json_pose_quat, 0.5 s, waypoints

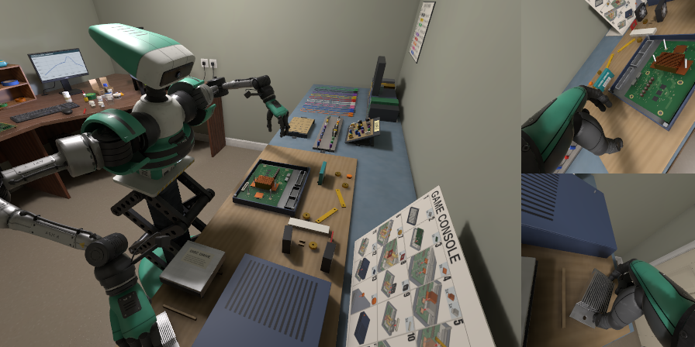R 377 -529 36, 0 0 -100, 82 -58 0, 44, tips 15 6 124, 15 88 125, 6 43 74, -10 40 66, -21 39 60. L 400 319 162, 1 1 -100, -91 42 -1, 60, tips 15 -9 124, 24 -83 125, 6 -84 125, -10 -40 66, -21 -39 59. Base. Camera 698 -702 644, -29 78 -55, 94 34 -1
{"right": {"position": [0.377, -0.529, 0.036], "rotation": [0.001, 0.888, 0.460, 0.000], "gripper": 0.044, "thumb": [0.015, 0.006, 0.124], "index": [0.015, 0.088, 0.125], "middle": [0.006, 0.043, 0.074], "ring": [-0.010, 0.040, 0.066], "little": [-0.021, 0.039, 0.060]}, "left": {"position": [0.400, 0.319, 0.162], "rotation": [0.005, -0.536, 0.844, 0.000], "gripper": 0.060, "thumb": [0.015, -0.009, 0.124], "index": [0.024, -0.083, 0.125], "middle": [0.006, -0.084, 0.125], "ring": [-0.010, -0.040, 0.066], "little": [-0.021, -0.039, 0.059]}, "base": [0.000, 0.000, 0.000]}

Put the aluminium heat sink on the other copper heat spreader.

{"right": {"rotation": [0.001, 0.886, 0.463, 0.000], "gripper": 0.023, "thumb": [0.017, 0.038, 0.120], "index": [0.018, 0.056, 0.121], "middle": [0.006, 0.043, 0.071], "ring": [-0.010, 0.040, 0.063], "little": [-0.021, 0.039, 0.058]}, "left": {"index": [0.024, -0.084, 0.125], "middle": [0.006, -0.084, 0.126], "ring": [-0.010, -0.041, 0.066], "little": [-0.021, -0.039, 0.060]}}
